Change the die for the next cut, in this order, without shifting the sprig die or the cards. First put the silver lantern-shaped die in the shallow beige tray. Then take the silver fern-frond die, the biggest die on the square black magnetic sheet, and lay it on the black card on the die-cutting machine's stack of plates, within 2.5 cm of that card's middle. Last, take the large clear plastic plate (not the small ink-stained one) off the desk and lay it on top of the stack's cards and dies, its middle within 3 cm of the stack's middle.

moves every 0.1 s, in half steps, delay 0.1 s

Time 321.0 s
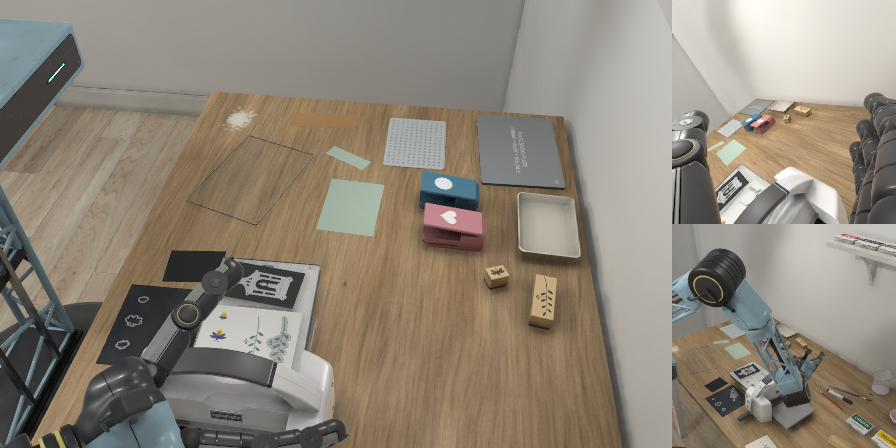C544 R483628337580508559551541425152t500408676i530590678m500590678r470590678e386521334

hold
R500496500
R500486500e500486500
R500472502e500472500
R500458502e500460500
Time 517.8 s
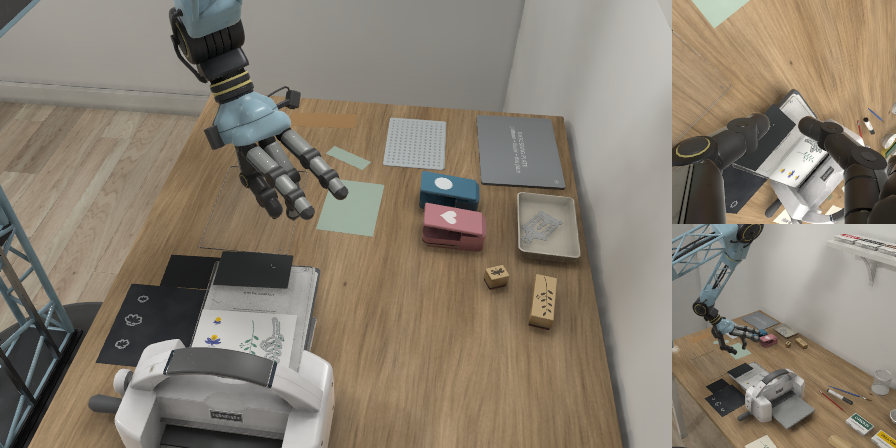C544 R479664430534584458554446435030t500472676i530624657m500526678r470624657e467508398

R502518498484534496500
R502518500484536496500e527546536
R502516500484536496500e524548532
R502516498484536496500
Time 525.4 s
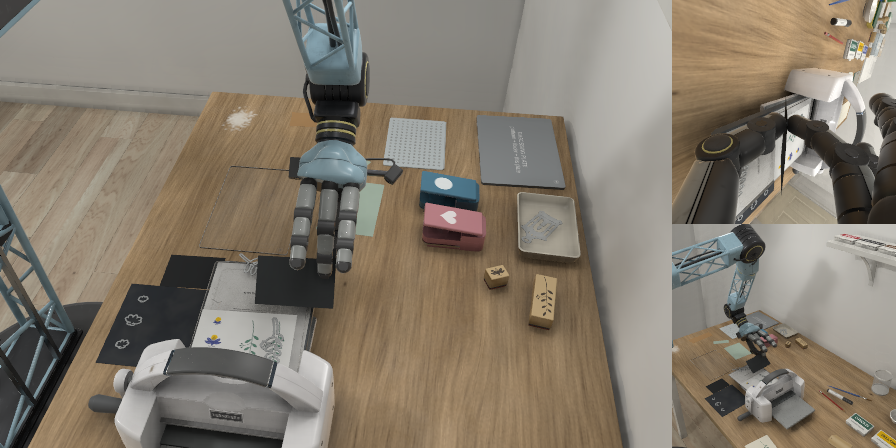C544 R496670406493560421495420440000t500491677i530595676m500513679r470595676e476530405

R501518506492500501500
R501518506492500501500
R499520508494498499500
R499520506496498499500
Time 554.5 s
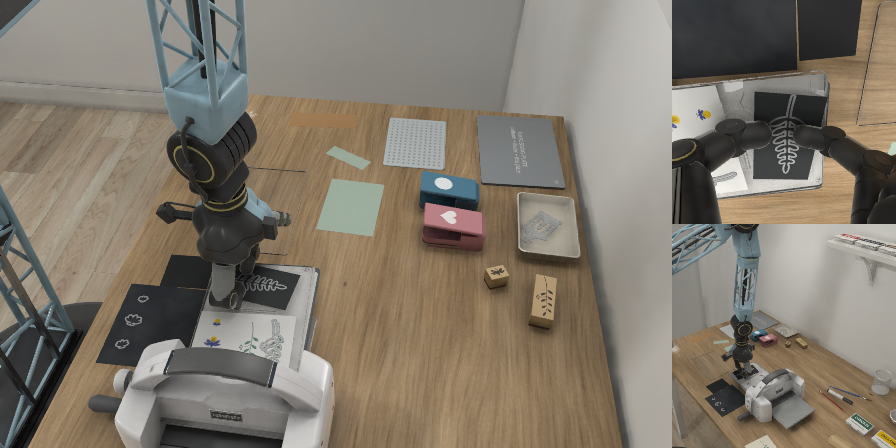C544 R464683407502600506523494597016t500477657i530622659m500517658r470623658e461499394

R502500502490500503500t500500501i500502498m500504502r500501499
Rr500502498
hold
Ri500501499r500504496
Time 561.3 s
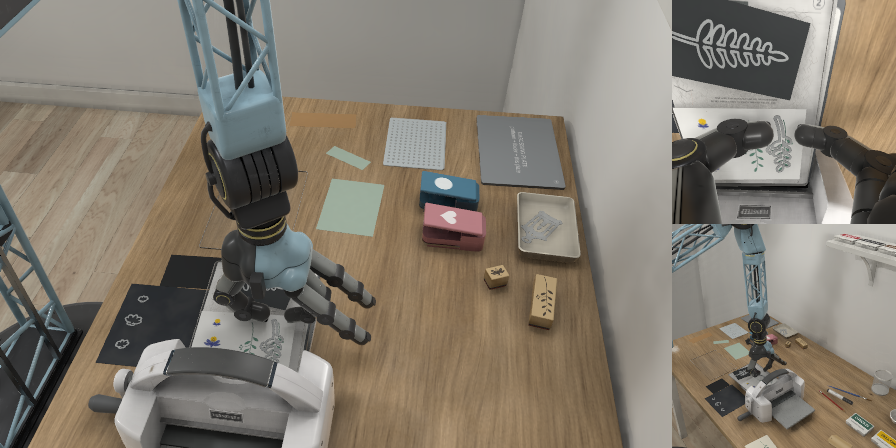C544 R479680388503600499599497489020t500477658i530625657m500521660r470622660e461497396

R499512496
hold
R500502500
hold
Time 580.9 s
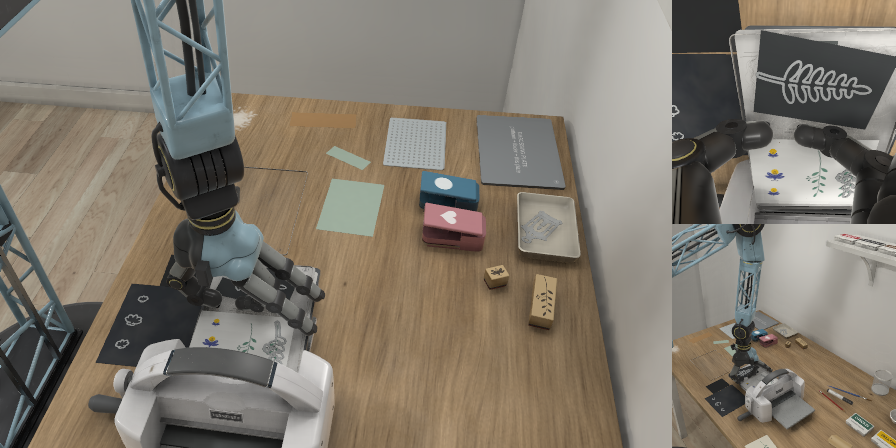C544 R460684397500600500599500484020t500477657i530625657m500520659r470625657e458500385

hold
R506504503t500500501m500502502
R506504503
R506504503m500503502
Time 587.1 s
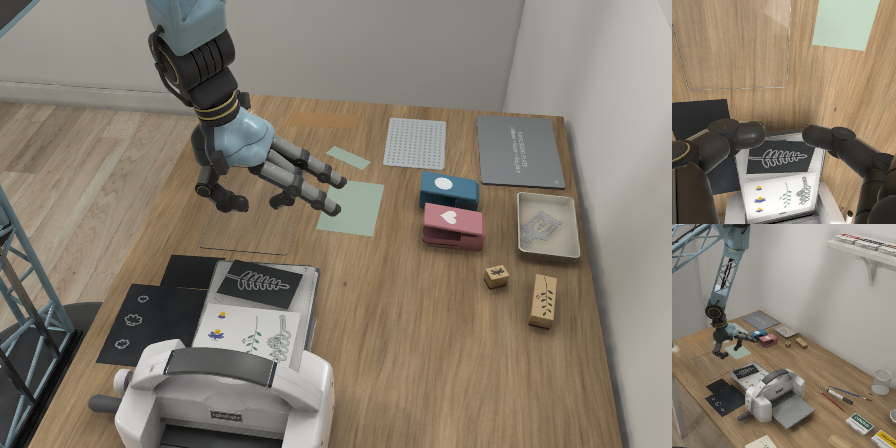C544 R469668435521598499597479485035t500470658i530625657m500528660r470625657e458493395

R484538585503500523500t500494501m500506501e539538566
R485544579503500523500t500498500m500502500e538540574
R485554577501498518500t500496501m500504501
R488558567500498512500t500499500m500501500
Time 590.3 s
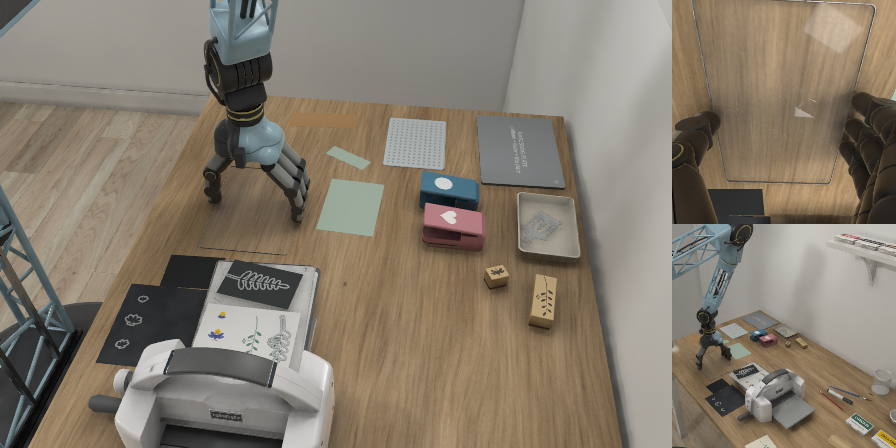C544 R463691464501600500599499486133t500420676i530576678m500576678r470577678e475516420

R498504500i500501500m500501500
R498504500
R500504500
R500504500r500499501
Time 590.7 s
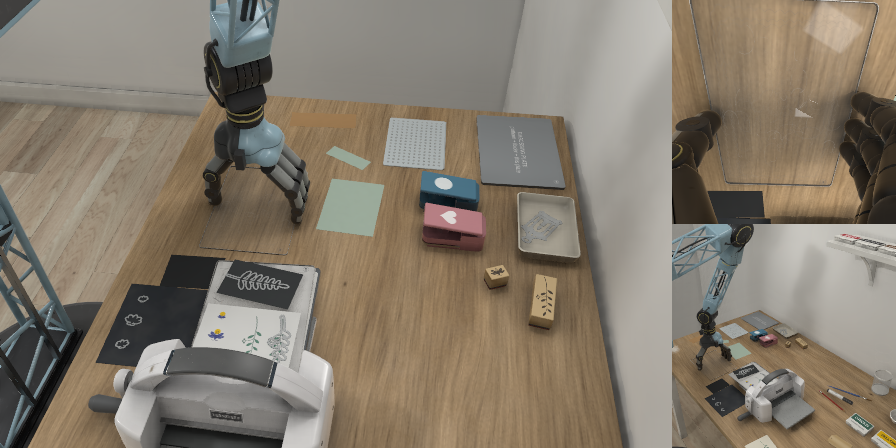C544 R463692464501600500599499486133t500421676i530577678m500577678r470578678e476517420

R500500500t500500499
hold
hold
hold
hold
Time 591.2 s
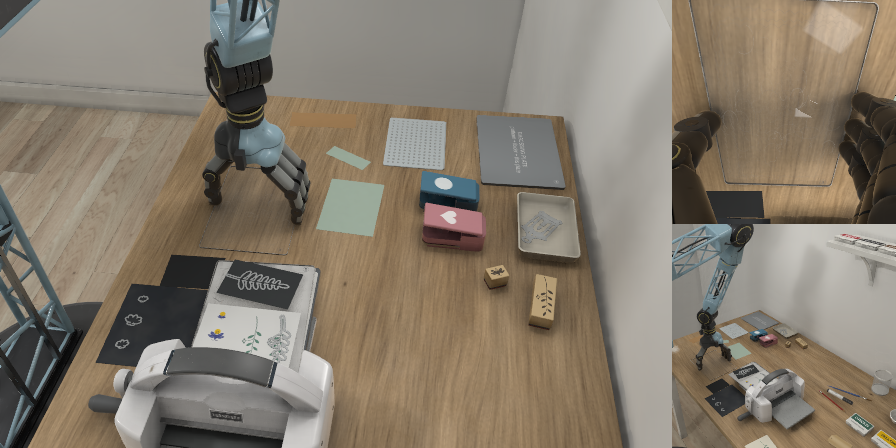C544 R463692464501600500599499486134t500420675i530577678m500577678r470577678e476517420

hold
Rt500501501
Rr500500499
R500502500
R500504500
Rt500502500i500498500m500498500r500498500
Rt500505500i500495500m500495500r500494501
Rt500509500i500492500m500491500r500491501
Rt500512500i500489500m500489500r500489500
Ri500488500m500488500r500487500
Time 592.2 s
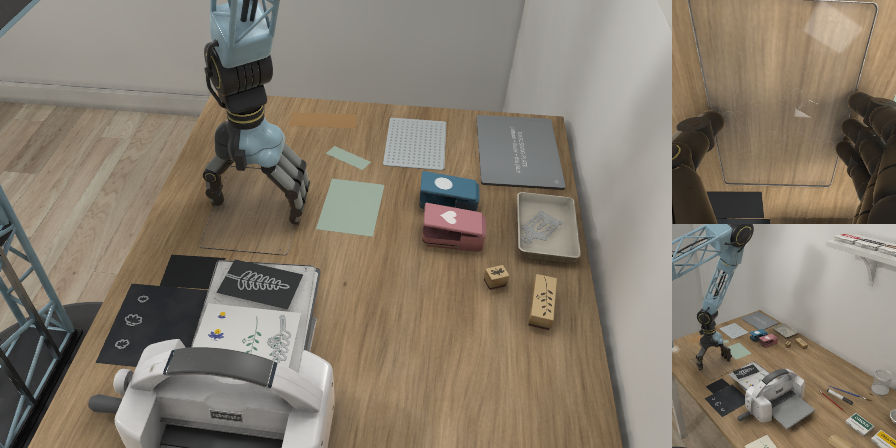C544 R464692464501600500599499486123t500425676i530572678m500572678r470572678e476517420

R500504500t500501501i500498501m500498501r500499501
Rt500512503i500495502m500494502r500494502
Rt500523503i500490502m500489502r500489502
Rt500525502i500487501m500487501r500487501
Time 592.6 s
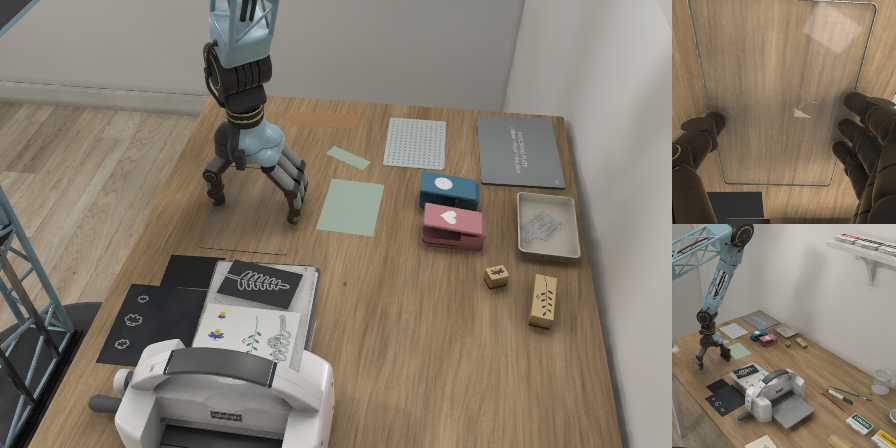C544 R463692464502600500599498486120t500426676i530569678m500569678r470569678e476518419

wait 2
Rm500487501
Ri500488501
R500500500500500500500
R500498500
R498496500
R498490500
R500484500
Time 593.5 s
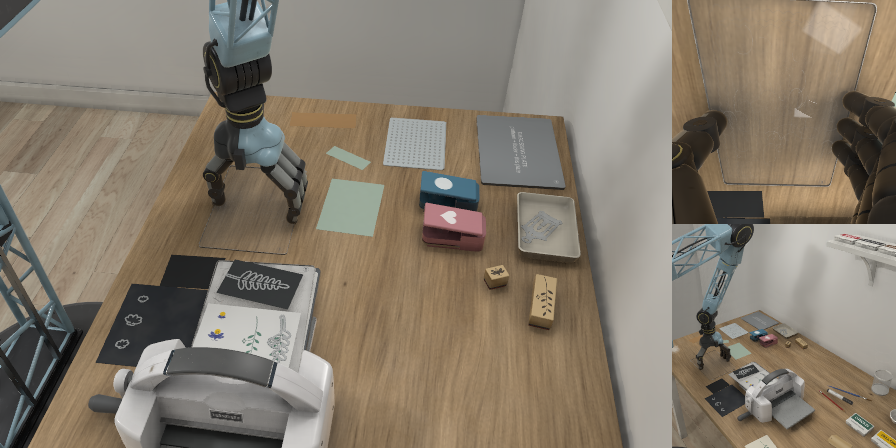C544 R463692464502600500599498486119t500426677i530568679m500569678r470569678e475517419

R500478500
R500476498
R500484498
R500494500
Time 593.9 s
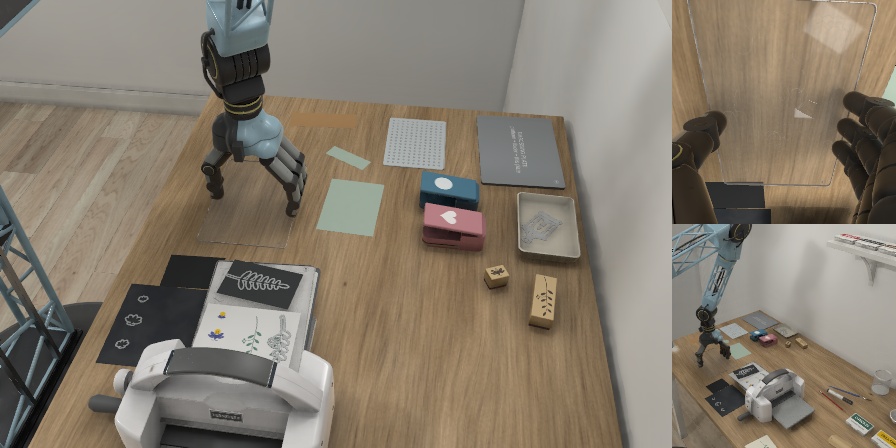C544 R463687464502600500599498486119t500426677i530568679m500569678r470569678e474513420

hold
hold
R501486494
R504470484
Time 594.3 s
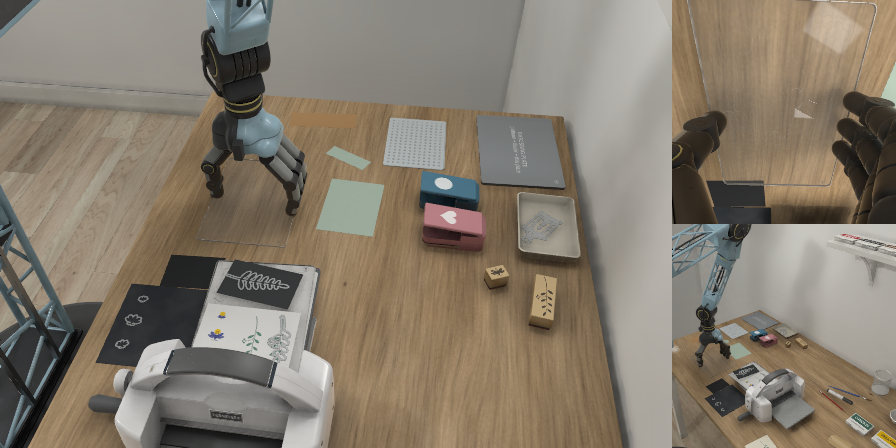C544 R463687464502600500599498486119t500426677i530568679m500569678r470569678e474512421

R506450473
R507440463e464426495
R514444447500498502500e463428491
R516458434e465440487
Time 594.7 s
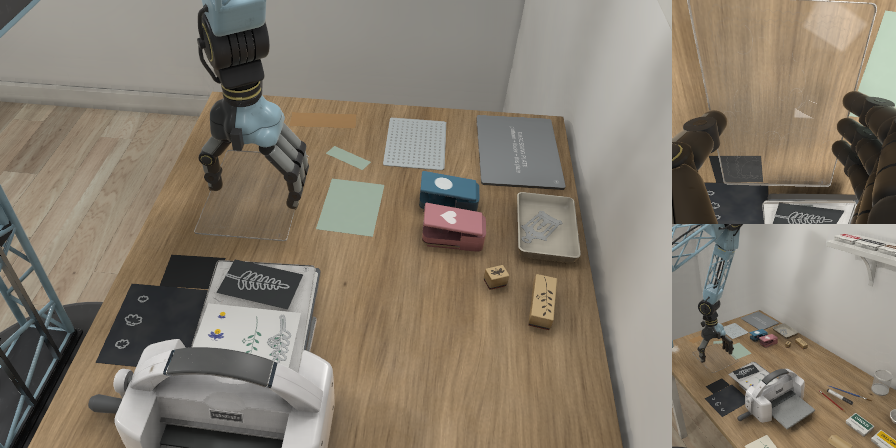C544 R465677458502600500599498486119t500426677i530568679m500569678r470569678e469500420

R521476422e475460480
R520490418e481476475
R520498416500500500500e487484476
R520500416e488488482
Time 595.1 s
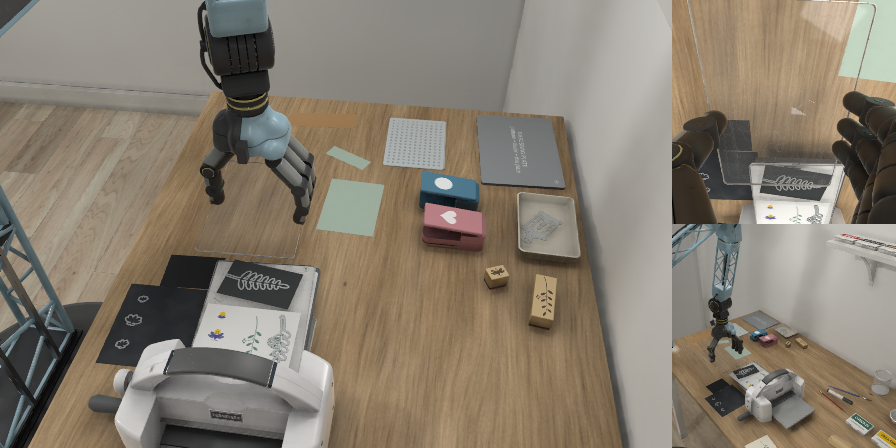C544 R469672442501600500599499487119t500426677i530568679m500569678r470569678e463491415

R520498416e490488488
R518500418e494490501
R513502421e497496504
R506504426e500500498
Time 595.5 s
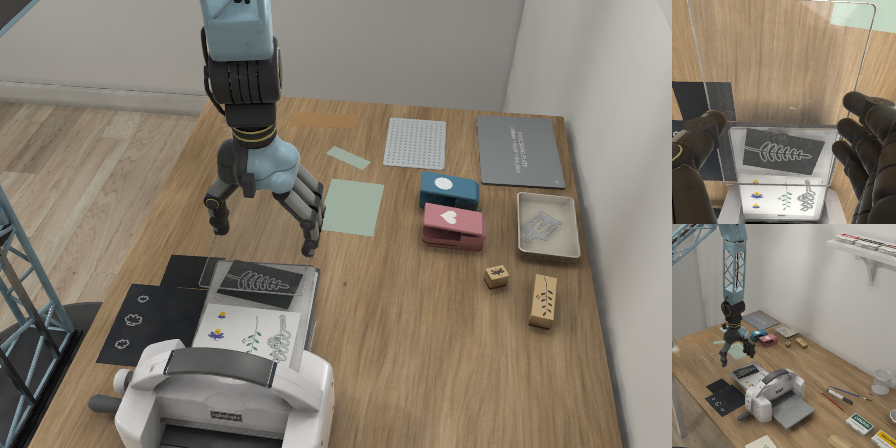C544 R473672424501600500599499487119t500426677i530568679m500569678r470569678e461489412

R500506431e499504482
R497508437e497508467
R495508447498500500500e495508463
R495504461
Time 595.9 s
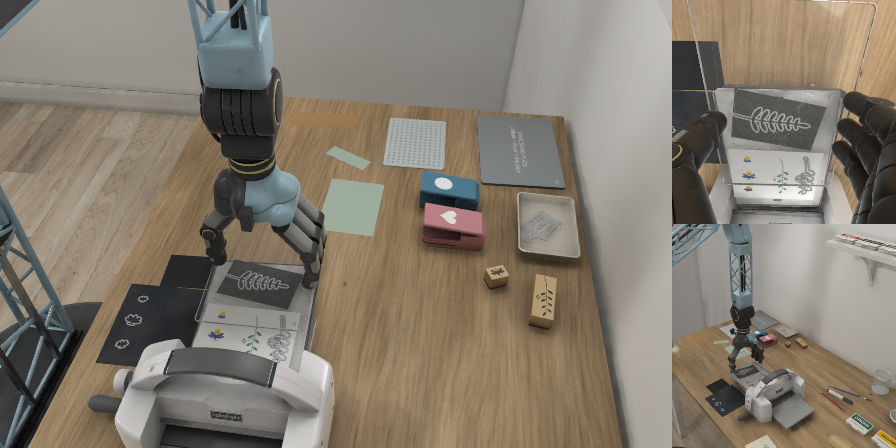C544 R473674410501600500599499487119t500426677i530568679m500569678r470569678e461490409

R499502480
hold
hold
hold
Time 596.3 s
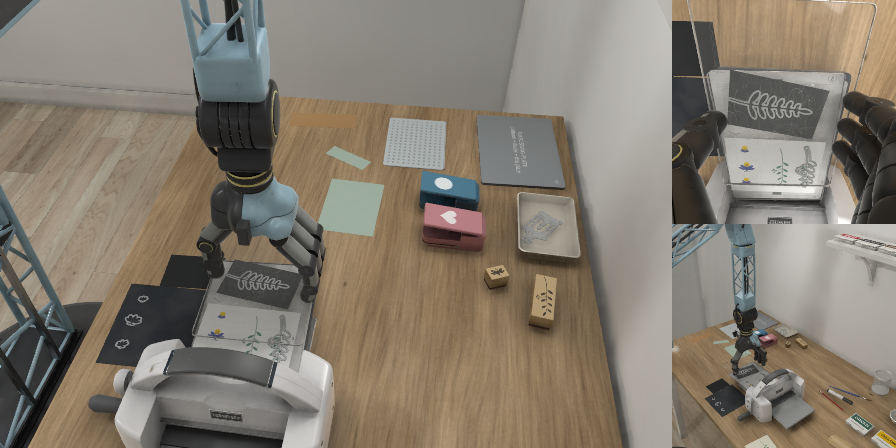C544 R473674406501600499599499487119t500426677i530568679m500569678r470569678e460491405

R495500489
R493500475502498500500
R491502460502498498500
R492502454
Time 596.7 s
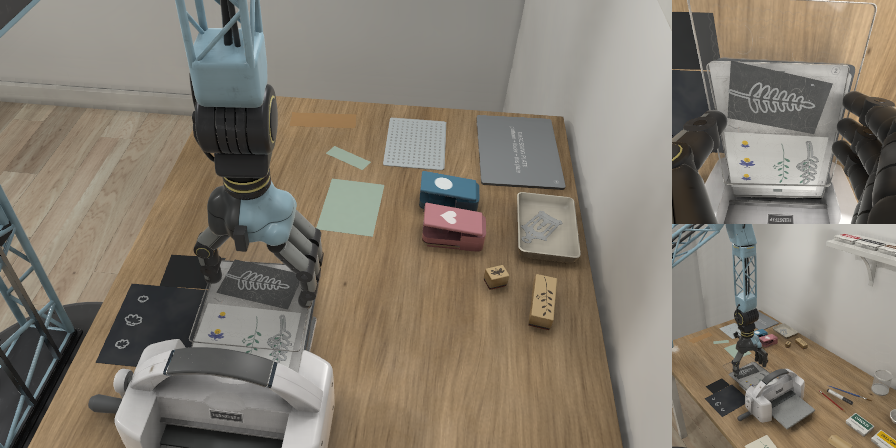C544 R472675403501600500599499488119t500426677i530568679m500569678r470569678e460491404

R491504450
R496504459
R497508475
R500512486
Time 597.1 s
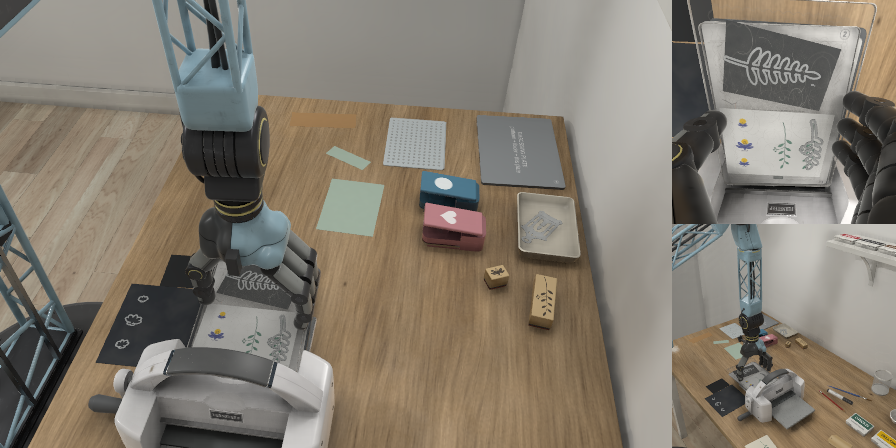C544 R471676394502600500599498488119t500426677i530568679m500569678r470569678e457492394

hold
hold
hold
hold
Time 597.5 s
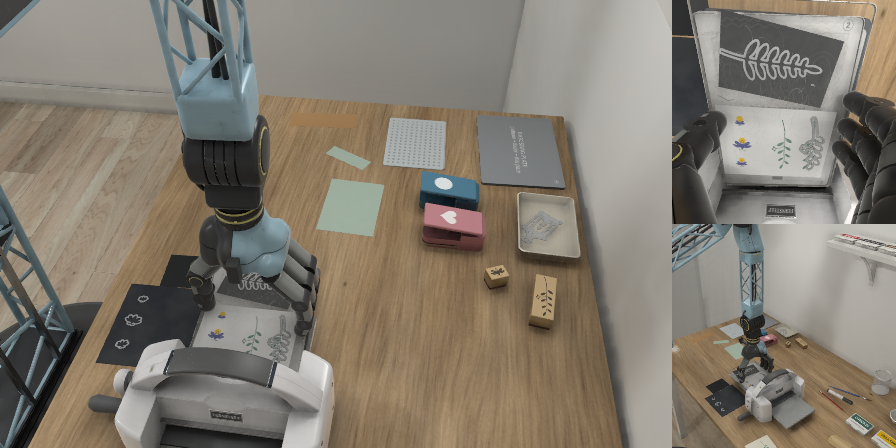C544 R471677393502600500599498488119t500426677i530568679m500569678r470569678e457493391

Rt500522502i500489501m500488501r500489501
Rt500518502i500491501m500490501r500491501
R498500500t500515502i500493501m500492501r500492501
Rt500513502i500494501m500493501r500493501
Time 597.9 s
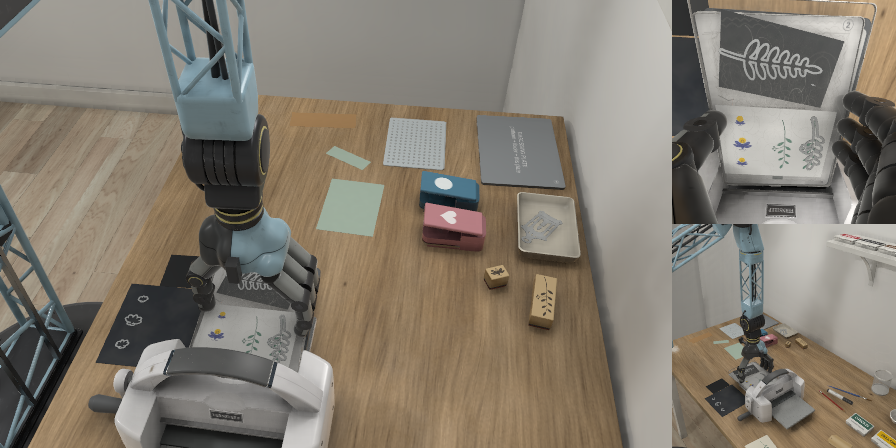C544 R471677393502600500599498488119t500426677i530568679m500569678r470569678e457493391

R498502500t500512502i500495501m500494501r500494501
Rt500511501
Rt500510501i500496500m500495500r500495500
R500500500t500509501
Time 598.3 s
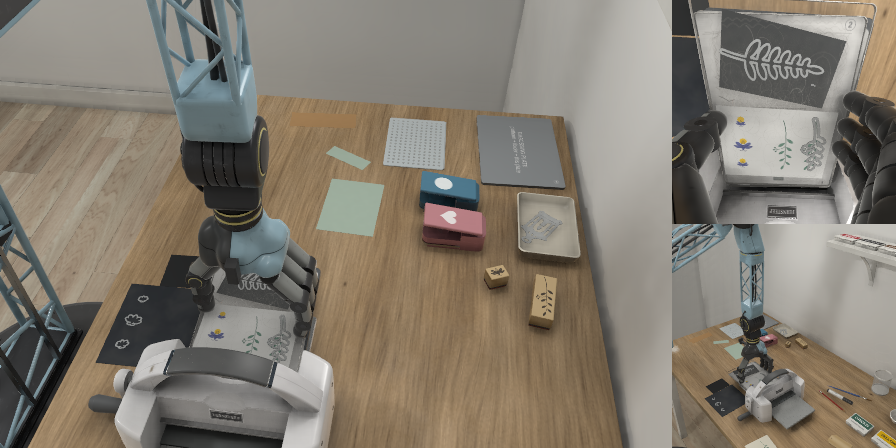C544 R471678393502600500599498488119t500427677i530569679m500569679r470569679e457494390

hold
R500502500t500508501r500496501
hold
R500498500
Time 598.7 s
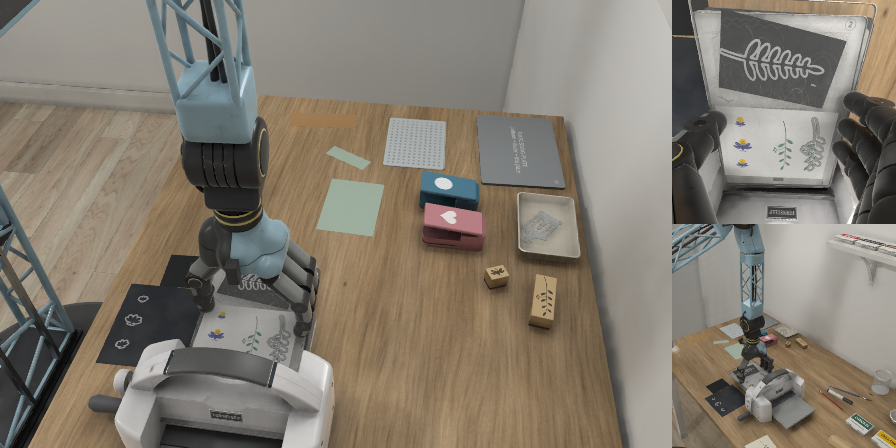C544 R471678392502600500599498488119t500426677i530569678m500569678r470569678e457494389

hold
hold
R500500500
hold
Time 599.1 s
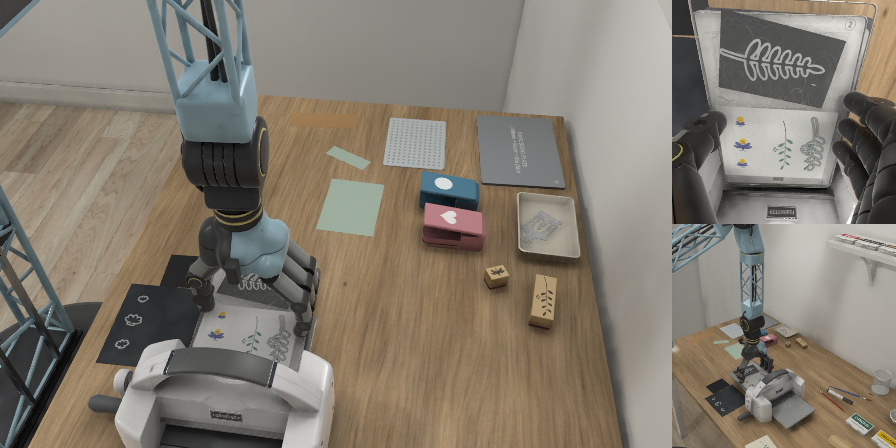C544 R471678392502600500599498488119t500426677i530569678m500569678r470569679e457494390

hold
R500500500m500495501
Rt500506501i500498501m500497501r500498501
Rt500501500i500503500m500502500r500502500
Rt500495500i500507500m500506500r500506500
Rt500494499i500507499m500507499r500507499
Rt500494499m500506500r500507499
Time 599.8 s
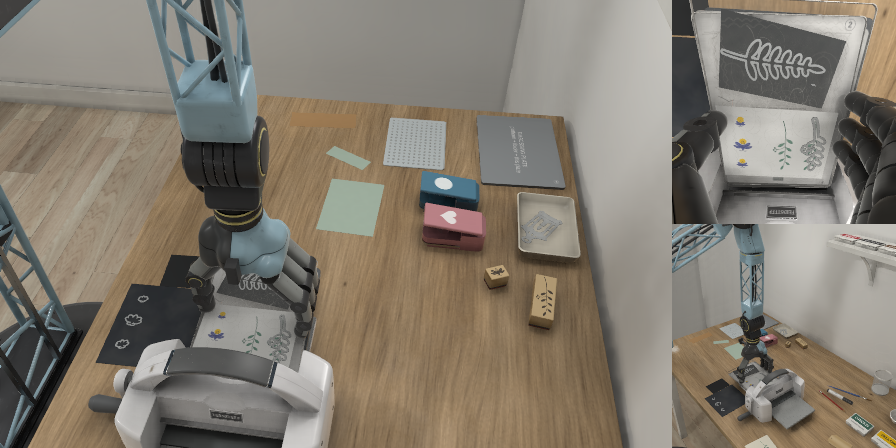C544 R471678393502600500599498488122t500426677i530572679m500571678r470571679e457494390

Rt500495499m500503500
Rt500497499i500501500m500501500r500501500
hold
R500488500t500498499
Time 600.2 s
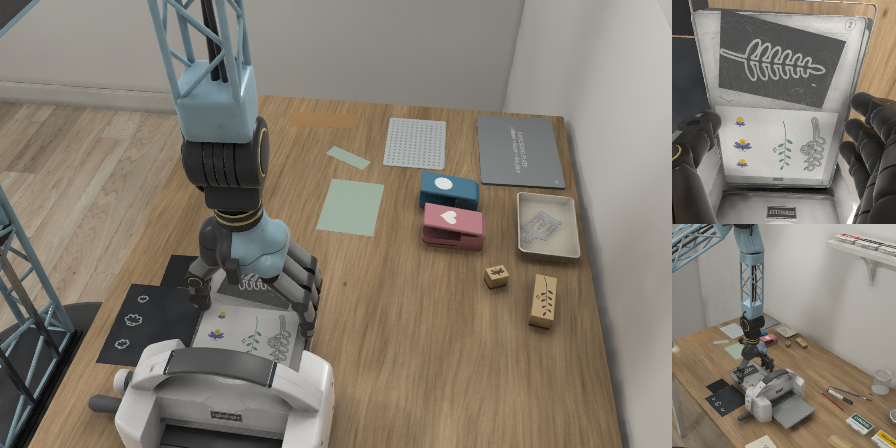C544 R471678393502600500599498488133t500421676i530576678m500577678r470577678e457494390

R500470500t500501500
R501444506498500498500
R502422516497500493500
R497432518497500493500
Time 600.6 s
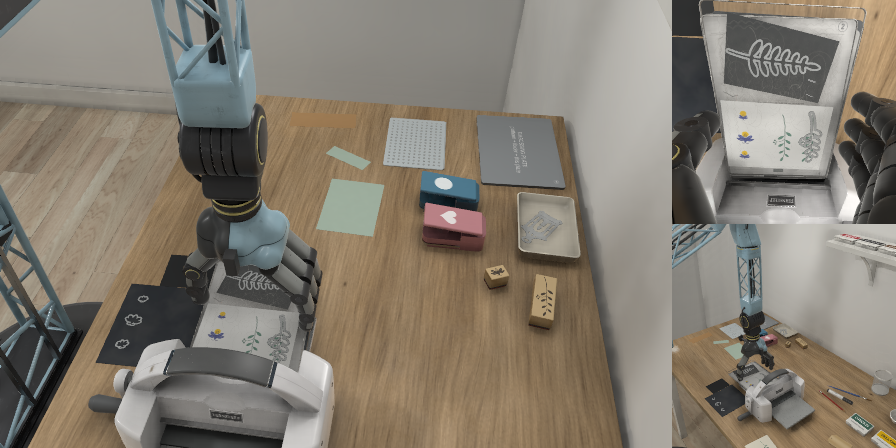C544 R471672393503600500599497488133t500420675i530577678m500577678r470577678e456488398

R496460516499500494500
R502480516499500494500
R502482514497500493500
R502480514497500493500
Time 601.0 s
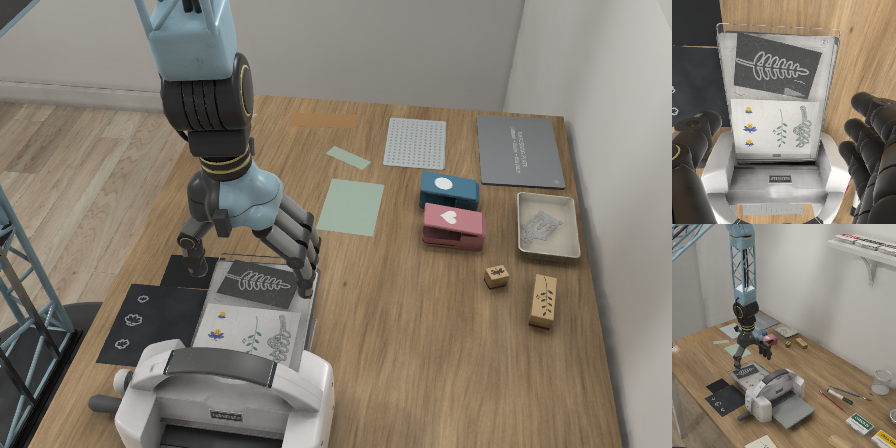C544 R471661397508600498599492488133t500421676i530577678m500577678r470577678e446479391

R501482518499500494500
R502484516499500492500
R500482512499500492500
R500482514497500493500e485490492
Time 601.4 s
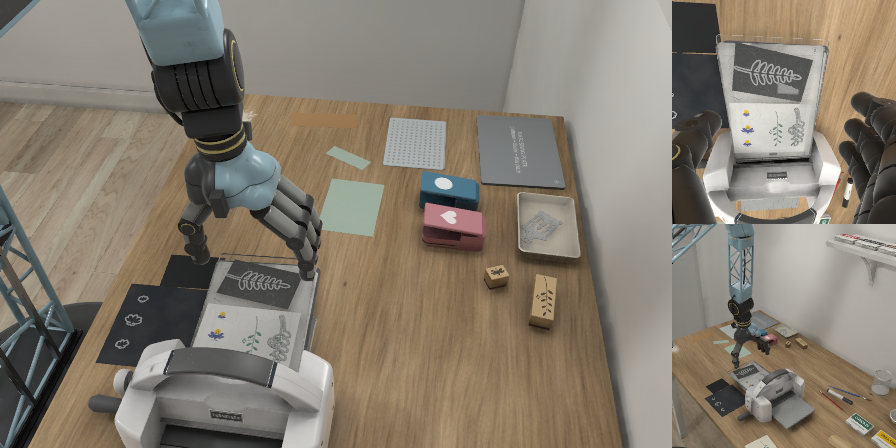C544 R472657400513599496598487488133t500421676i530577678m500577678r470577678e441477383

R503478521497500492500e486488498
R502460541494500485500e472484482
R503440551491500477500e463480477
R503444549491498477500
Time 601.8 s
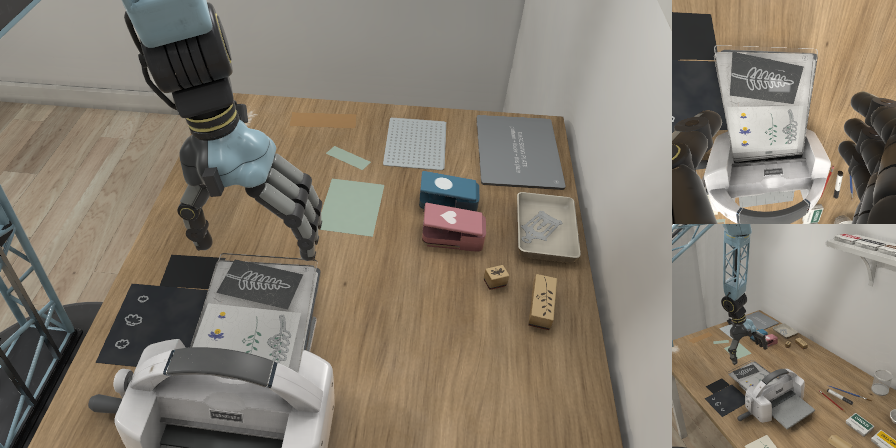C544 R472652405520598493597479489133t500421676i530577678m500577678r470577678e436474380

R505462537494498483500
R503482519497500492500
hold
hold
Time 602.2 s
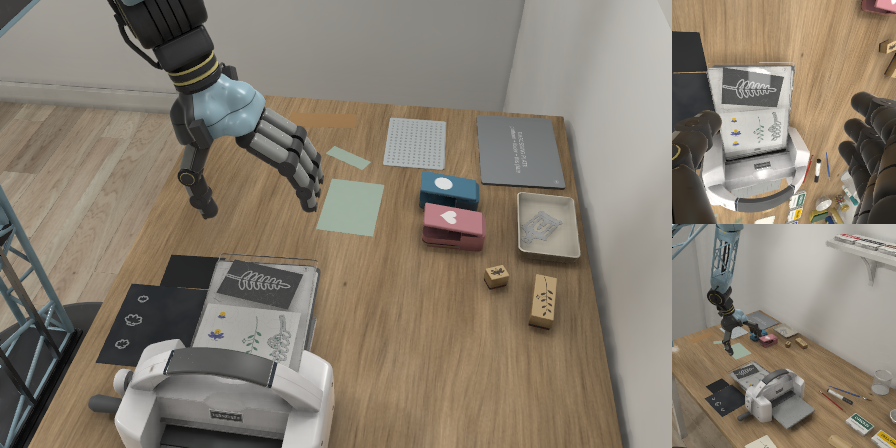C544 R473643413532594488594467490133t500421676i530577678m500577678r470577678e432471379

hold
hold
hold
hold
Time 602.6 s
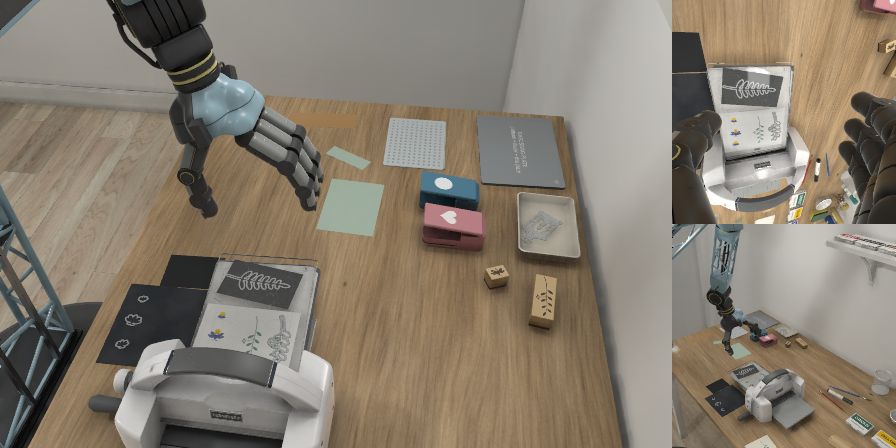C544 R473643413532594488594467490133t500421676i530577678m500577678r470577678e432471379

hold
hold
hold
hold
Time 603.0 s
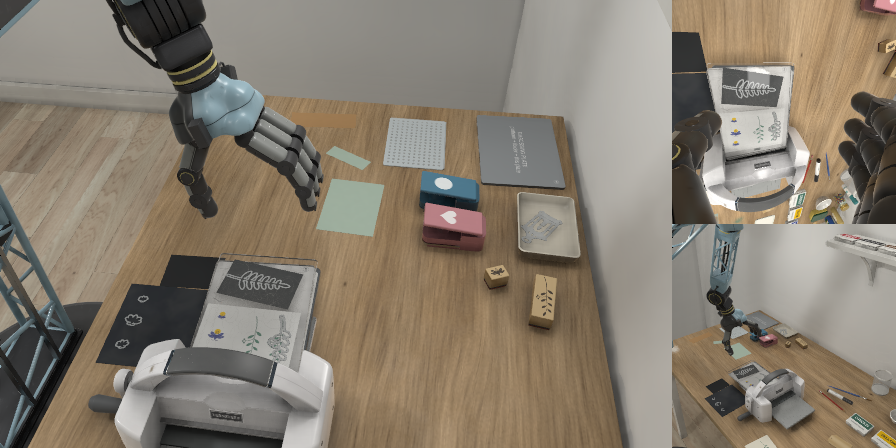C544 R473643413532594489594467490133t500421676i530577678m500577678r470577678e432471379

done
